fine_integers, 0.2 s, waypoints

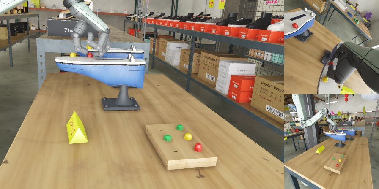R 147 417 160, -6 -13 -99, 41 90 -14, 3, tips 23 40 128, 25 72 131, 8 52 79, -13 49 71. Base. Camera 932 64 297, -77 56 -29, 57 82 6
14687,41678,16021,-6612,-30311,2139,277,2270,4019,12845,2499,7161,13138,814,5249,7939,-1320,4894,7118,0,0,0

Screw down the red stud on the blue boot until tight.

14612,41528,15959,-11179,-28804,2103,0,2346,4962,12414,2643,6032,12555,813,5297,7657,-1319,4974,6868,-5,-1,3
